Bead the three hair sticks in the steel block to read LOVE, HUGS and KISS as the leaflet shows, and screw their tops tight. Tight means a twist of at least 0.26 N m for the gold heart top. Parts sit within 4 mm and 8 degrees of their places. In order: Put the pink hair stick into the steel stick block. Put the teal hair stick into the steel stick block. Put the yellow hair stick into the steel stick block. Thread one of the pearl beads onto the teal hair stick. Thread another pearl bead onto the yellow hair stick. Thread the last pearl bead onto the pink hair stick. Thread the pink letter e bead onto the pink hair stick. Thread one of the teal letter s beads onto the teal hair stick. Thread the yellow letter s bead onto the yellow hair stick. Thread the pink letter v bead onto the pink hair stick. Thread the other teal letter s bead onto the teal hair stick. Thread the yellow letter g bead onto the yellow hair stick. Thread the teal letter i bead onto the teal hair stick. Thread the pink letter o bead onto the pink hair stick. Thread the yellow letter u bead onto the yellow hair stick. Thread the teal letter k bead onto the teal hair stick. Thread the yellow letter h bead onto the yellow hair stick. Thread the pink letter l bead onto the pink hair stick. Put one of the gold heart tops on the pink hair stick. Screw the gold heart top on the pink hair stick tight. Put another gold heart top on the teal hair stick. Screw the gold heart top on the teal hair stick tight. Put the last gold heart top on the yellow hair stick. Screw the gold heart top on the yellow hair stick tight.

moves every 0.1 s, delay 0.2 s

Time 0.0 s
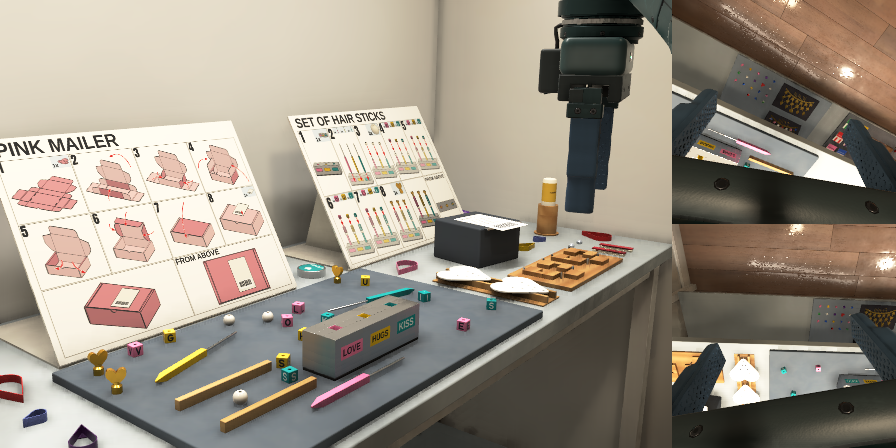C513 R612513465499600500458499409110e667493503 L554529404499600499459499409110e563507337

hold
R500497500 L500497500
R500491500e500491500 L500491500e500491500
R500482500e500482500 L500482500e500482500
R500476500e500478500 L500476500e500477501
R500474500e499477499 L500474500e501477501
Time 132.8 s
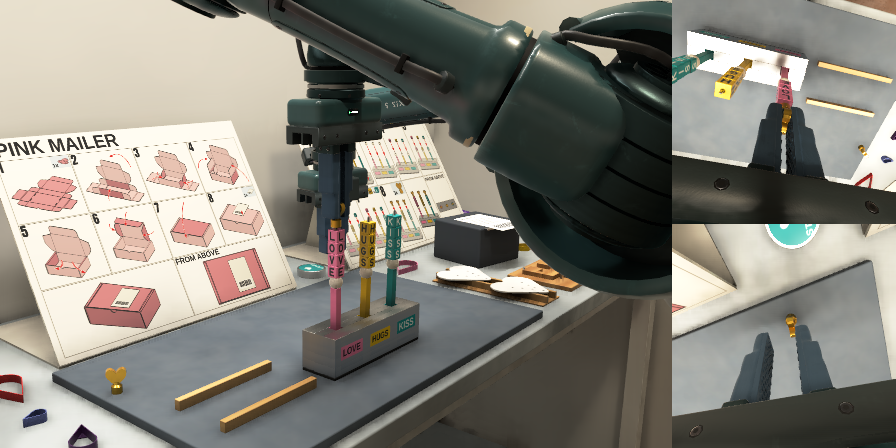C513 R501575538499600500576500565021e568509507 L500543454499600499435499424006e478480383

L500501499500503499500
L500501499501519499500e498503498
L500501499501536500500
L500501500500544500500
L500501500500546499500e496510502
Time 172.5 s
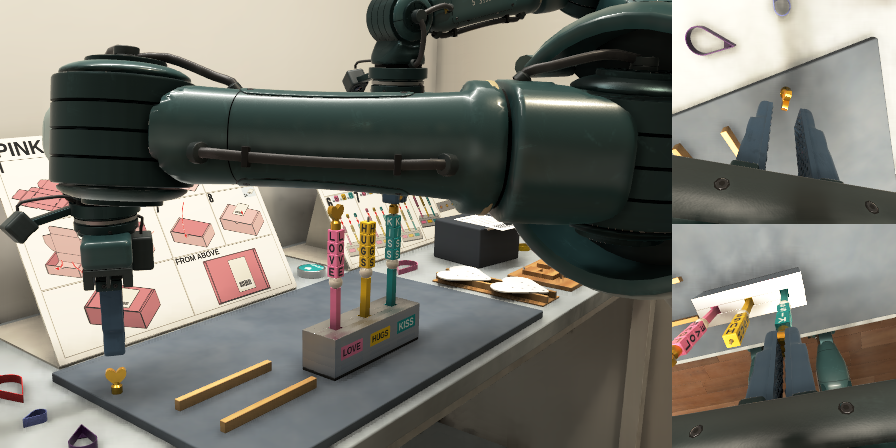C513 R519542474499600500566500576005e585474506 L441576435499600501474499596021e468511365

R500503501499521500500
R500503501500540499500
R500503501500549499500
R501503501500549499500
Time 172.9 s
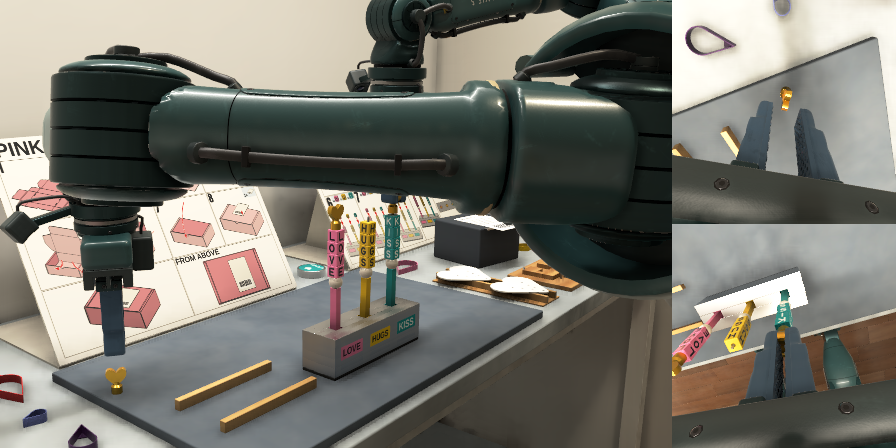C513 R519542474499600500575501566005e585474506 L441576435499600501474499596021e468511365

R501503501500542499500e500487490
R501503500500533499514
R501503500500519499510
hold
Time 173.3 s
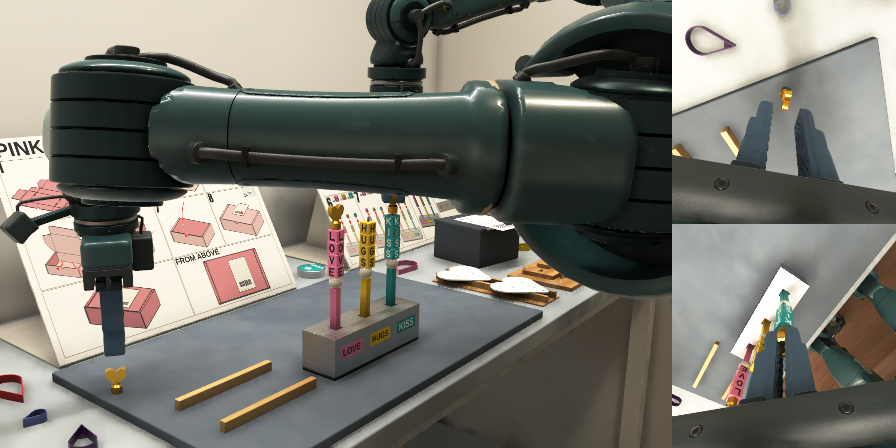C513 R518542474499600500600501502005e586468502 L441576435499600501474499596021e468511365

hold
R500502500500497499514
R500502500500477499500
R500502500500456500500
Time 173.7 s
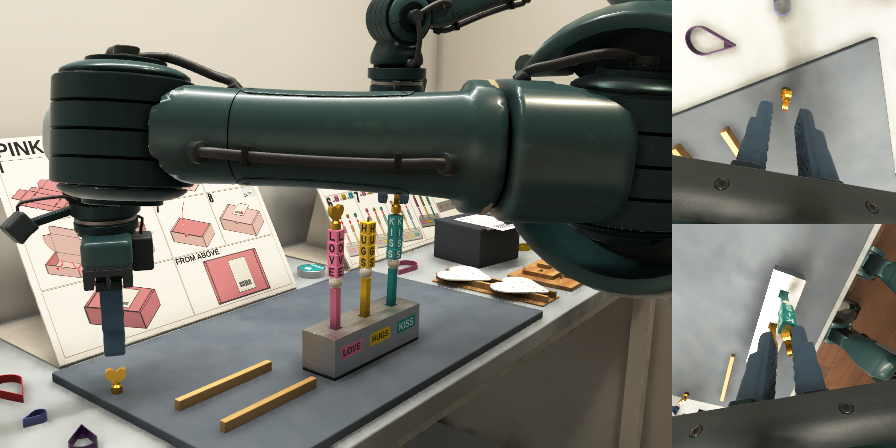C513 R519542474499600500599501486015e586467501 L441576435499600501474499596021e468511365

R500502501500447500500
R500500500500446500500
R500499499500446500500
R500500500500446500500e500511507
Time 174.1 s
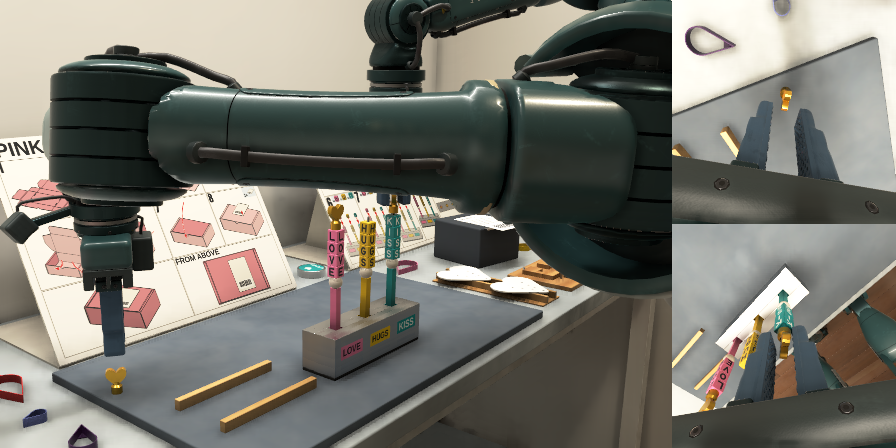C513 R519542474500600500592500540021e585472504 L441576435499600501474499596021e468511365

R500500500499446500500
R500499500499446500500
R500499500500446501500
R500500500500446501500e499510505
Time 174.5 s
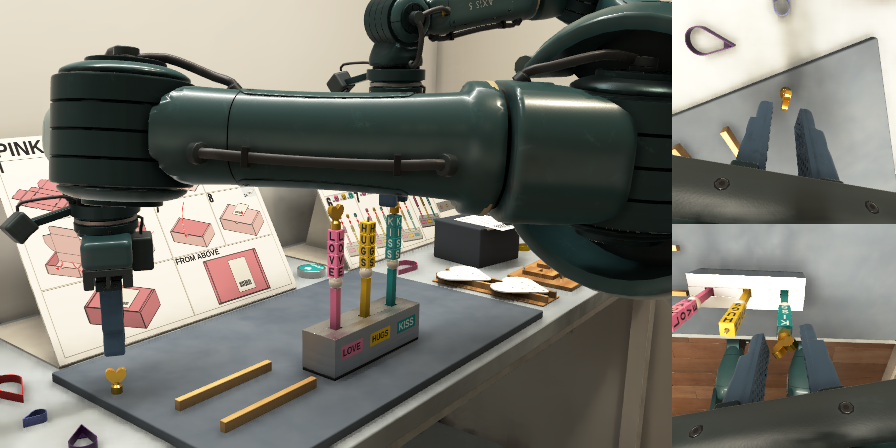C513 R519542474500600500542500591029e585477508 L441576435499600501474499596021e468511365

R500500500500446500500
R499500500500446500500
R500500500500446500500
R500500500500448500494e499508503
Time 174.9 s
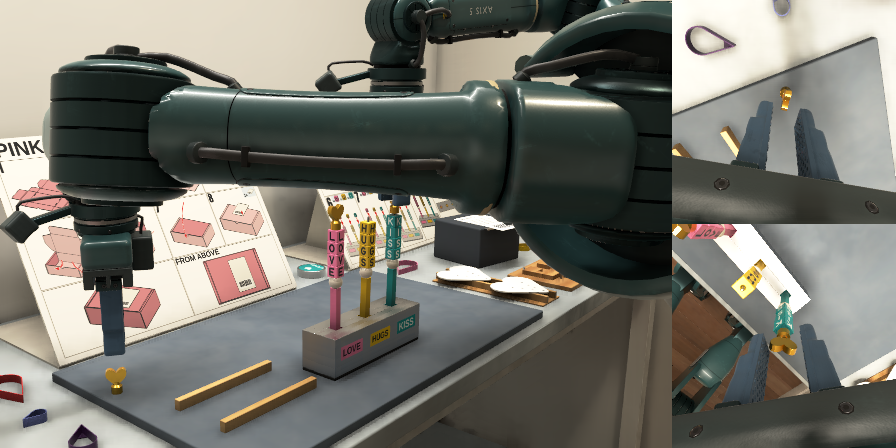C513 R519542474500600500452500588029e584483510 L441576435499600501474499596021e468511364

R500500499500456500500
R500499500500467500500
R500500500500482500500
hold
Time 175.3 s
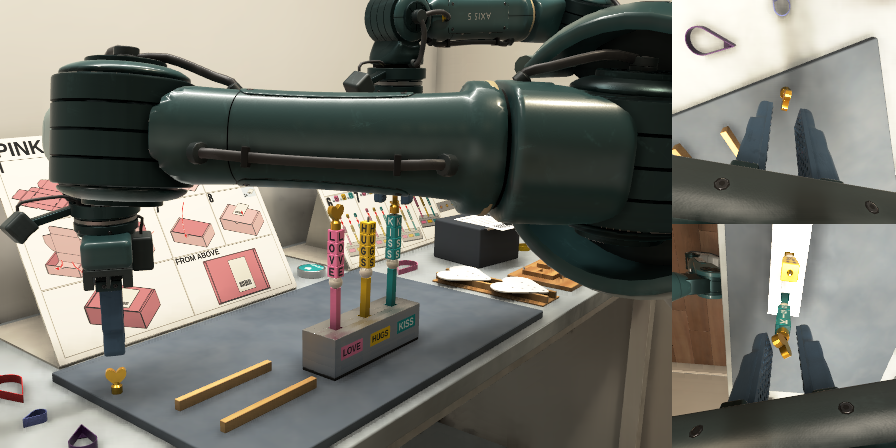C513 R519542474499600500405499530023e583487512 L441576435499600501474499596021e468511365

hold
R500500500500500500477
hold
hold
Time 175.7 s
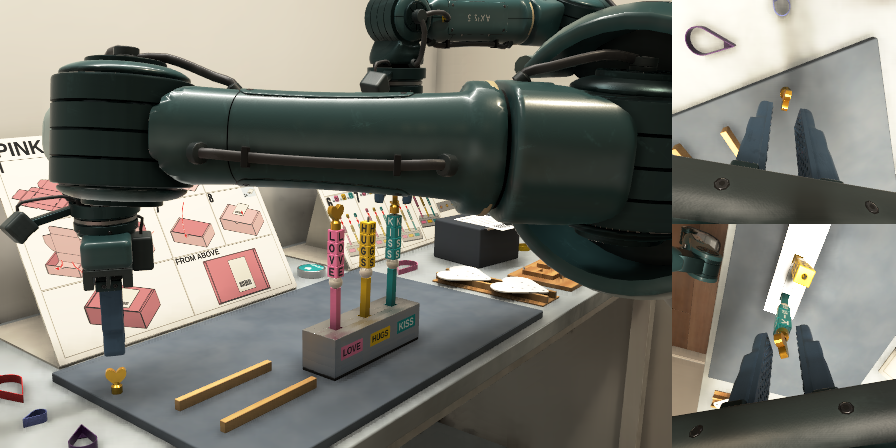C513 R519542474500600500401500514023e583488512 L441576435499600501474499596021e468511365

hold
hold
hold
R500500500500504500500
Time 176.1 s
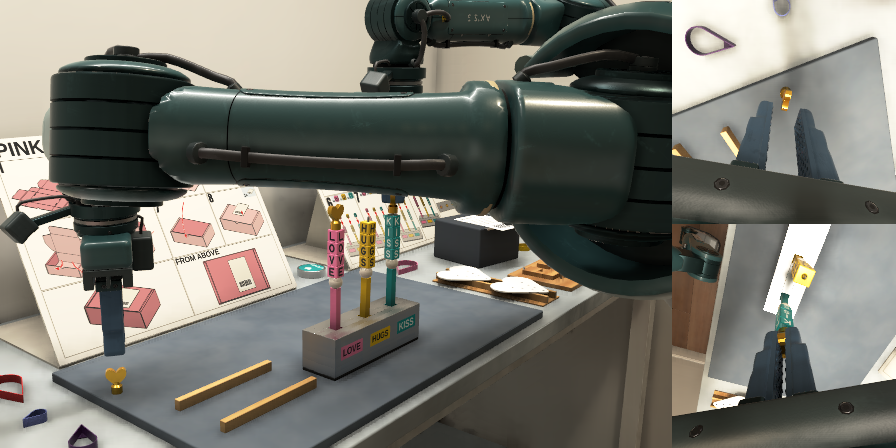C513 R519542474499600500401499514005e583488512 L441576435499600501474499596021e468511365

R500500500500523499500
R500500500500544499500
R501500500500553500500e502488496
R501500500500554500500
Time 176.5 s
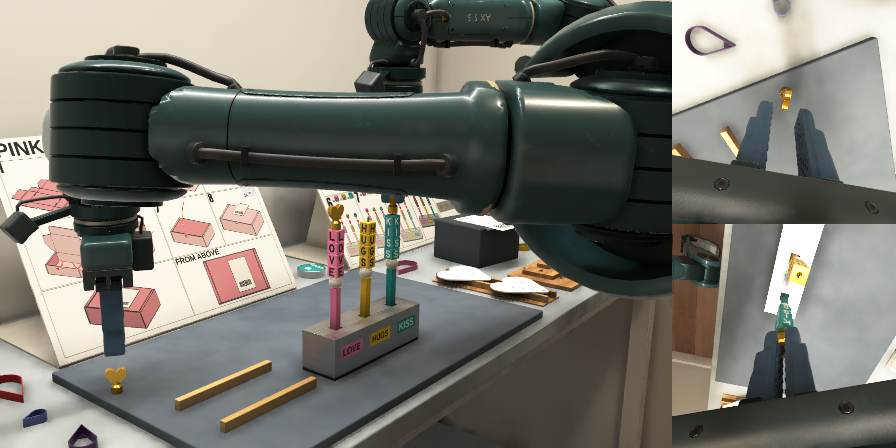C513 R519542474500600500404500529005e583487512 L441576435499600501474499596021e468511365

R501500500500554499500
R501500500500554499500e501488494
R501500500500554499500
R501500499500554499500 L500499500
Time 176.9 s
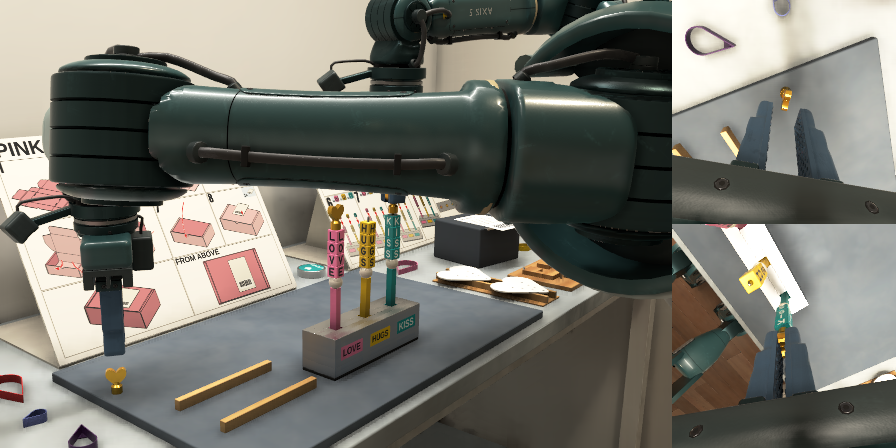C513 R519542474499600500456500590005e584483510 L441576435499600501474499596021e468511365

R501500499499554499500
R501501500499554499500e501487493
R501501500499554499500
R501501499499554499500
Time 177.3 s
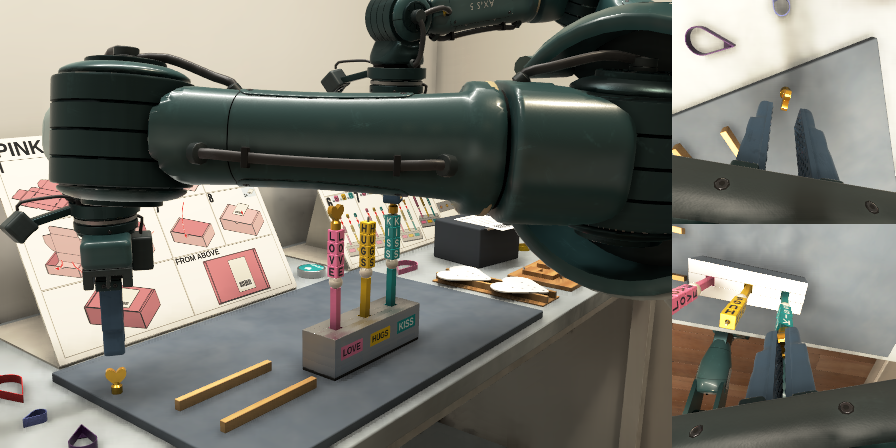C513 R519542474499600500537500593005e585477508 L441576435499600501474499596021e468511365

R500501499499554499500
R500501499499552499500
R500501500500544500500e501487490
R500501500500533500515
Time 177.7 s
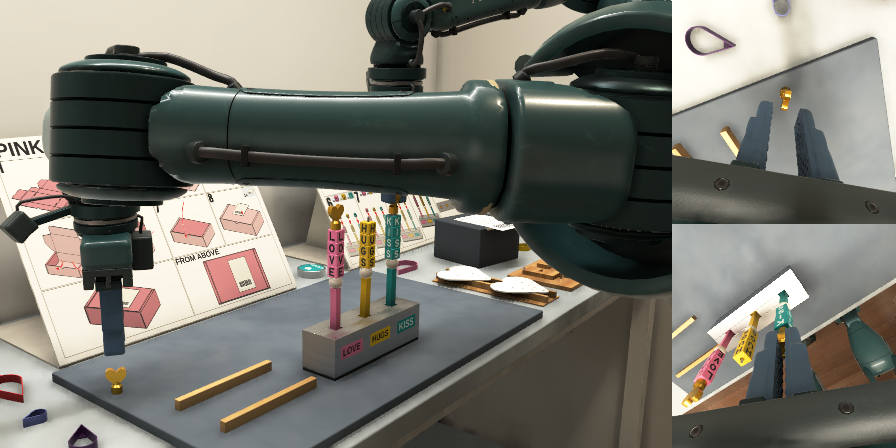C513 R519542474499600500593500536005e585471504 L441576435499600501474499596021e468511365

R500500500499518500510
hold
hold
R500500500500496500514
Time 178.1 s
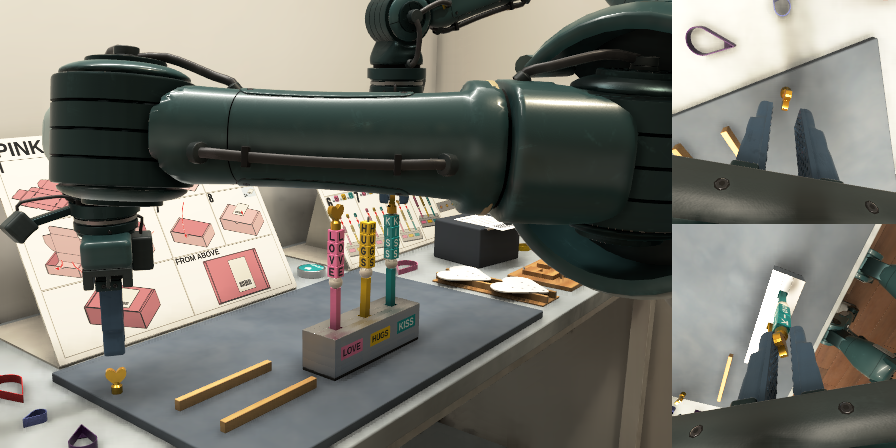C513 R519542474500600500599500486015e586467501 L441576435499600501474499596021e468511365

R500500500500477500500
R500500500500456500500
R500500500500448500500
R500500500500446500500
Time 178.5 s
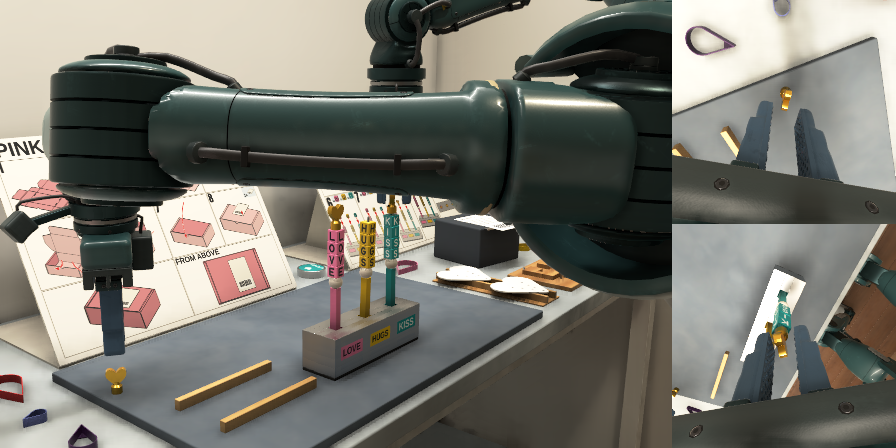C513 R519542474500600500600500501024e586469502 L441576435499600501474499596021e468511365

R500500500500446500500e499512508
R499500500500446500500
R499500499499446500500
R500500500499446500500
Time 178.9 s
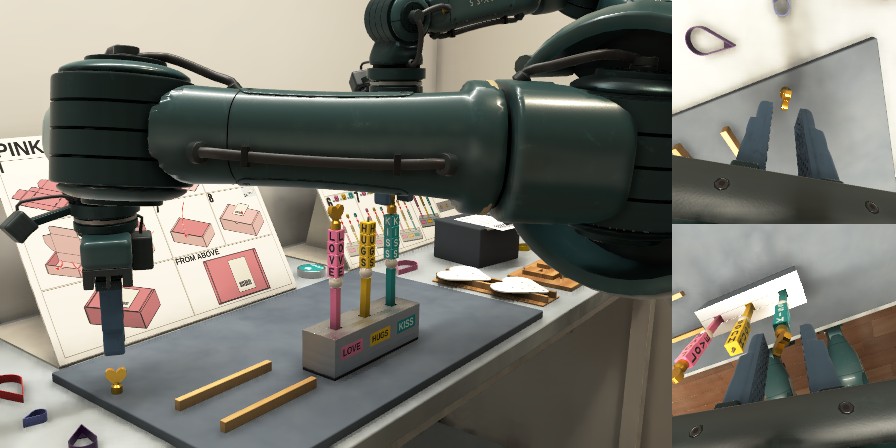C513 R519542474500600500568500573029e585475506 L441576435499600501474499596021e468511365

R500500500500446501500e500510505
R500500500500446501500
R500500500500446500500
R500501500500446500500
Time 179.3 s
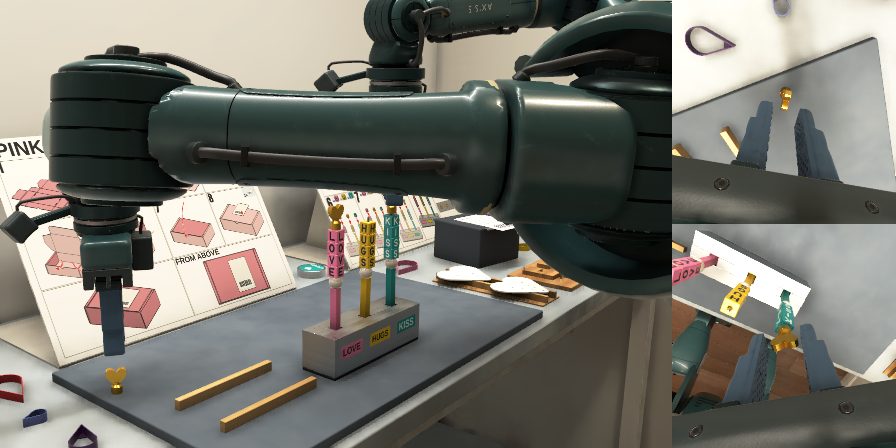C513 R519542474500600500491500600029e584480509 L441576435499600501474499596021e468511365

R500500499500446500500e498508503
R500500499500448500494
R500500500500456500500
R500500501500467500500
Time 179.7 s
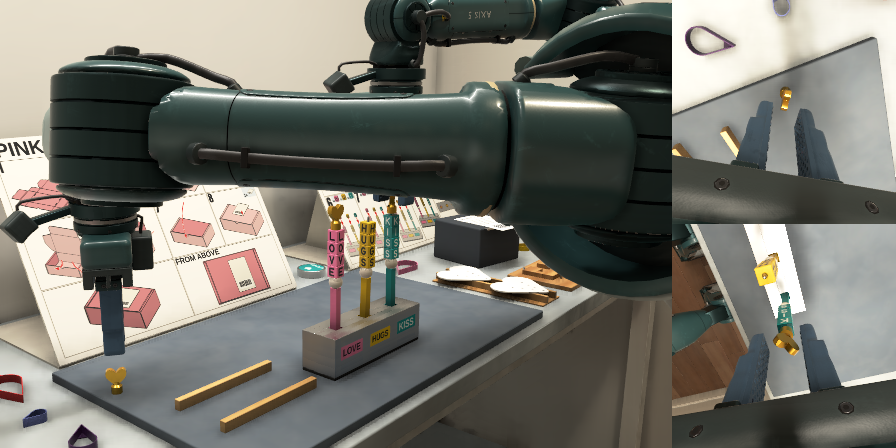C513 R519542474500600500421500561029e584485511 L441576435499600501474499596021e468511365

R500500500500482500500
hold
hold
R500500500500500500477
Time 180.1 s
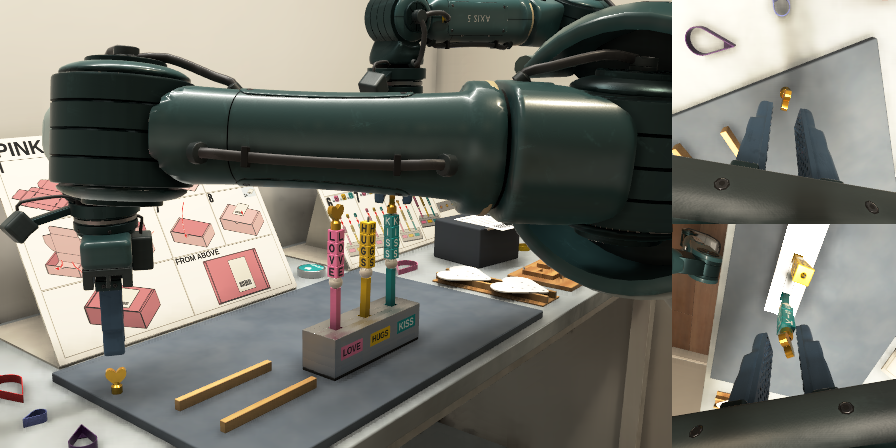C513 R519542474500600500401500515023e583488512 L441576435499600501474499596021e468511365

hold
hold
hold
hold
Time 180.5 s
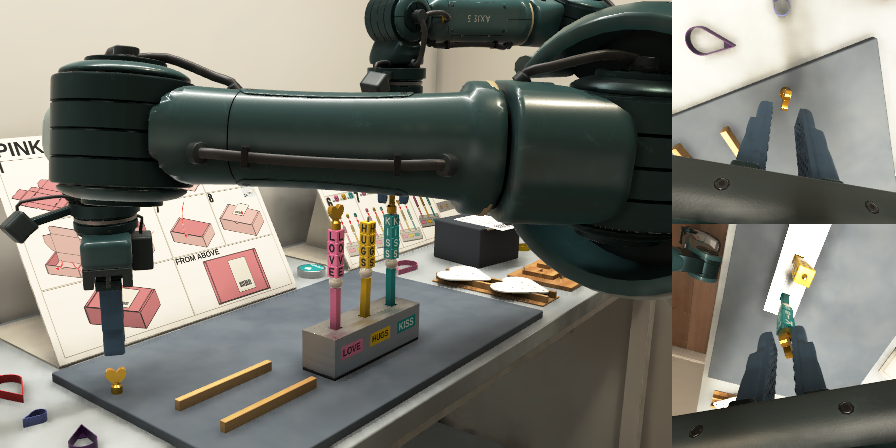C513 R519542474500600500401500514010e583488512 L441576435499600501474499596021e468511365

hold
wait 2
R500500500500523500500
R500500500500546500500e502490497
R500500500500554500500
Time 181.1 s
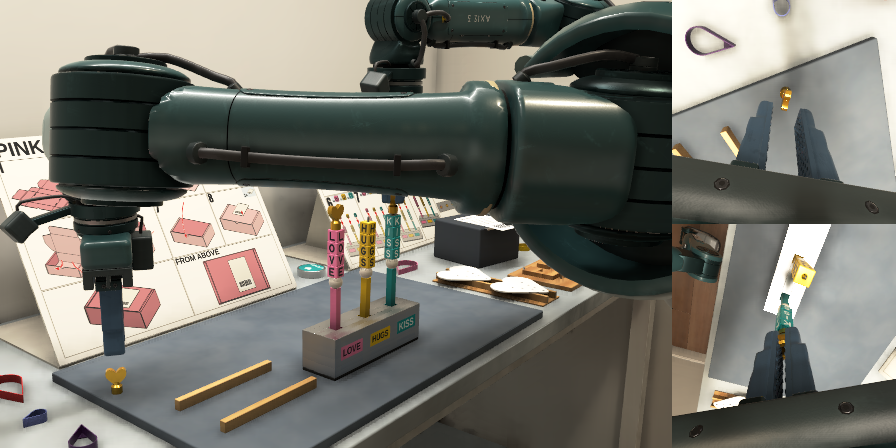C513 R519542474500600500401500514005e583488512 L441576435499600501474499596021e468511365

R501500500500554499500
R501500500500554499500e502488495
R501500500500554499500
R501500500500554499500
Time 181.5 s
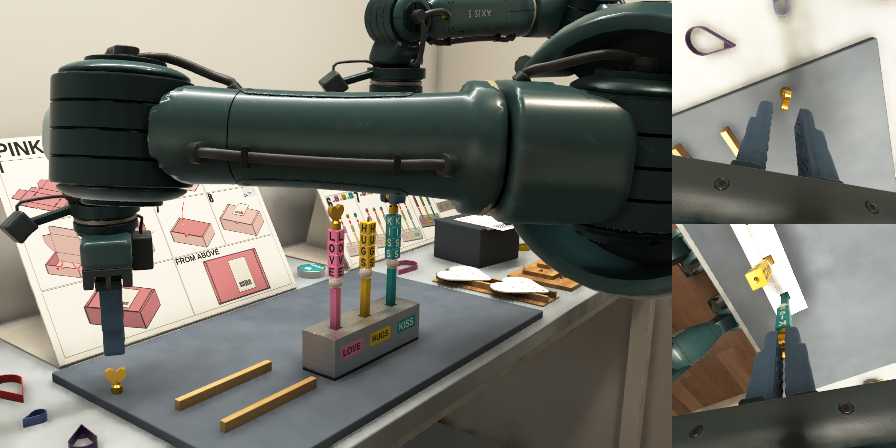C513 R518542474499600500447500585005e584484511 L441576435499600501474499596021e468511365

R501500500500554499500
R501501500500554499500e501487493
R501501499500554499500
R501501499499554499500
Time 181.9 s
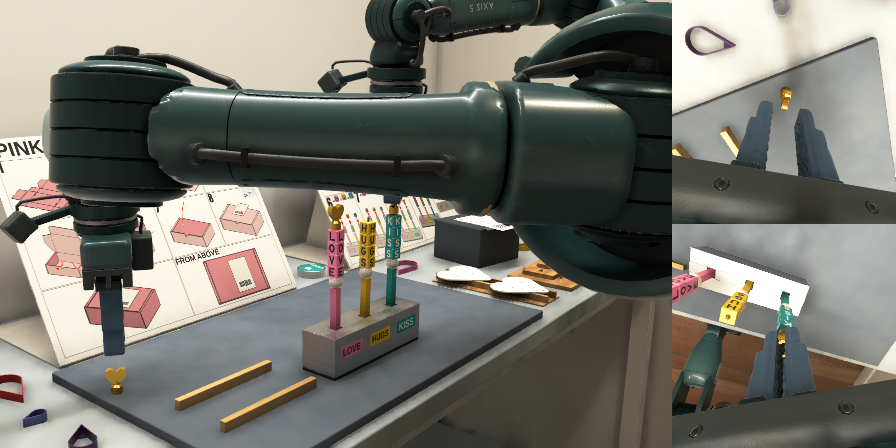C513 R518542474499600500527500596005e585479509 L441576435499600501474499596021e468511365

R501501500499554499500
R501501499499554499500e500486490
R501501499499552499500
R501501499499544499500
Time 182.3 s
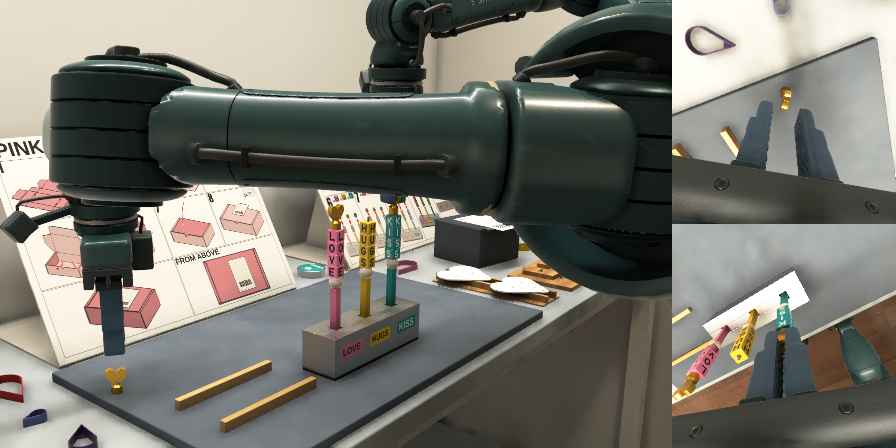C513 R519542474499600501589501545005e585473505 L441576435499600501474499596021e468511365

R500501499499533499514
R500501500499518500510
R500500500499506500500
hold
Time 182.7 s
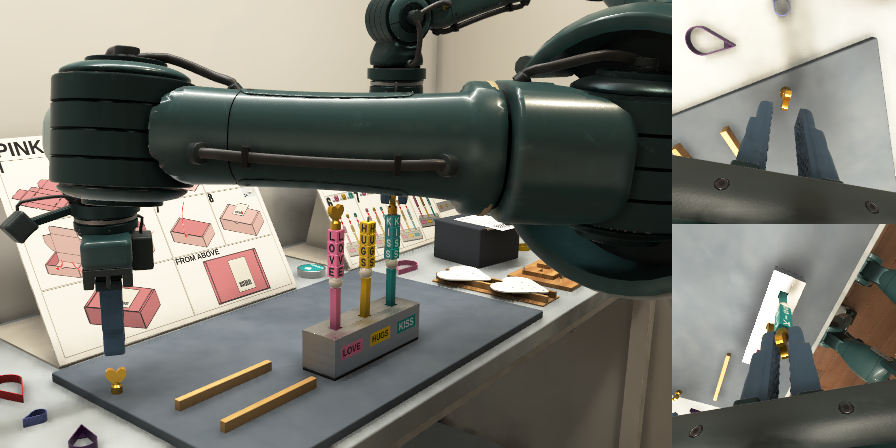C513 R519542474500600501599500488014e585468501 L441576435499600501474499596021e468511365

R500500500500496500514
R499500500500477500500
R499500500500456500500
R500500500499447500500
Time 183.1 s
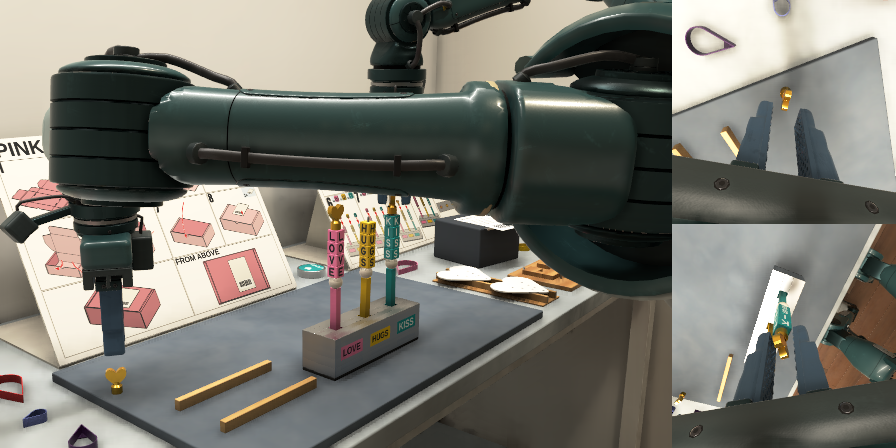C513 R519542474500600500600500493022e586468501 L441576435499600501474499596021e468511365

R500500500499446500500e500512509
R500500500500446501500
R500500500500446501500
R500500500500446500500
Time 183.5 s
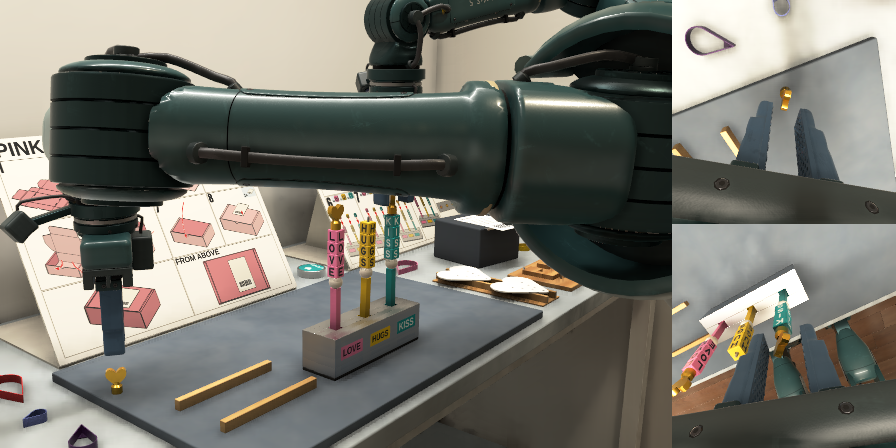C513 R519542474500600500575500566029e585474506 L441576435499600501474499596021e468511365

R500500500500446500500
R500500500500446500500e498510505
R500500500500446500500
R500500499500446500500
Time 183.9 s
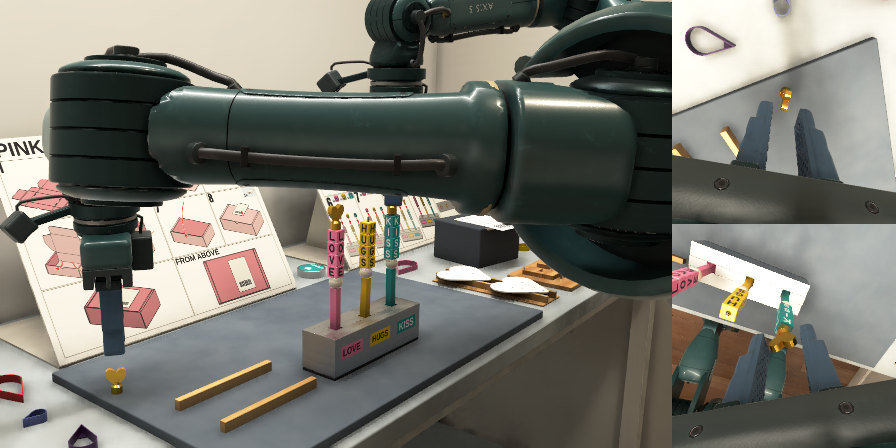C513 R519542474500600500502500600029e585480509 L441576435499600501474499596021e468511365

R499500500500446500500
R500500500500446500500e499509503
R500500500499448500494
R500500500500456500500
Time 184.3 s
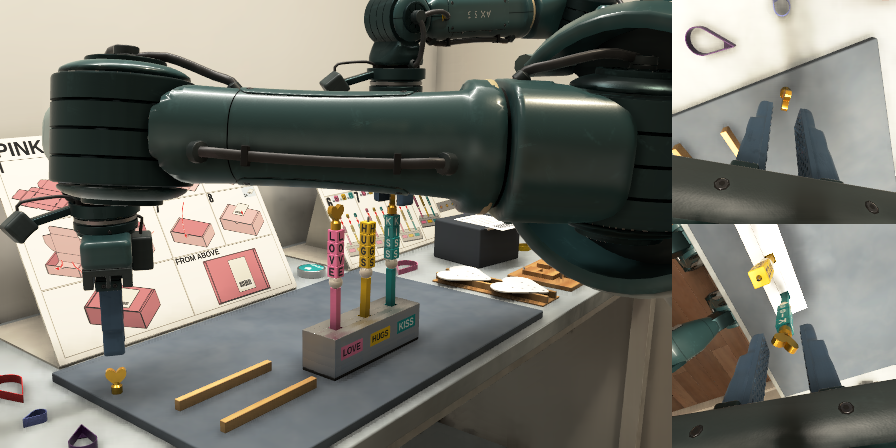C513 R519542474500600500427500569029e584485511 L441576435499600501474499596021e468511365

R500500500500467500500
R500500499500482500500
hold
R500500500
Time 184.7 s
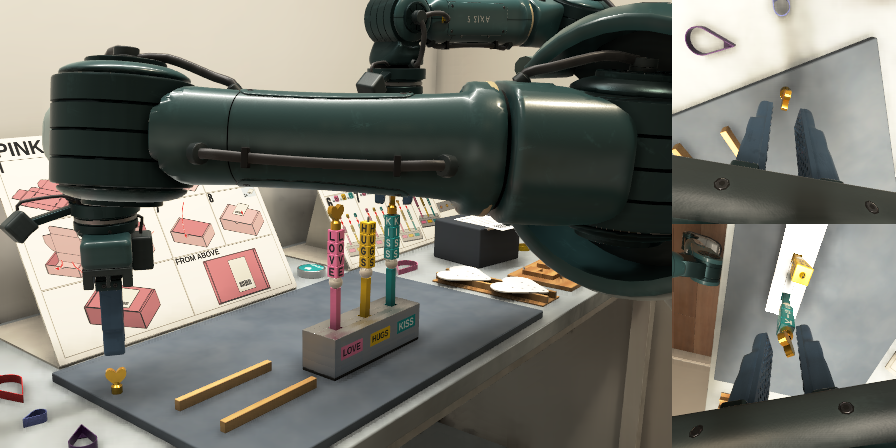C513 R519542474500600500401500516023e583488512 L441576435499600501474499596021e468511365

R500500500500500500477
hold
hold
hold
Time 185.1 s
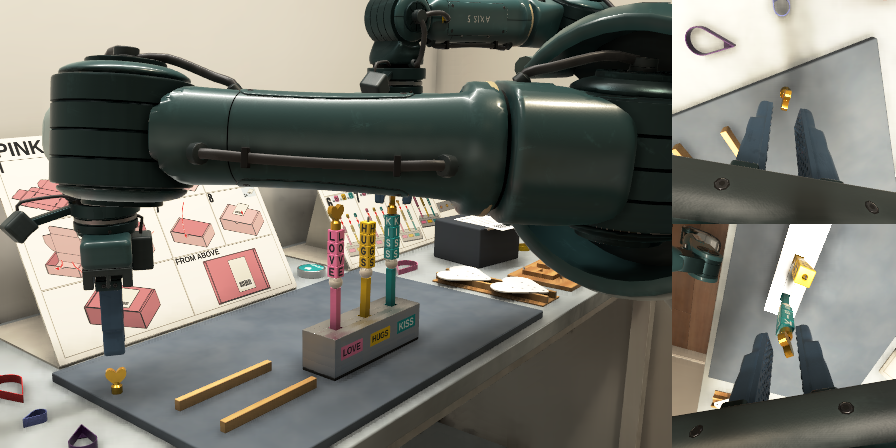C513 R519542474500600500401500514017e583488512 L441576435499600501474499596021e468511365

hold
hold
R500500500500504500500
R500501500500523500500
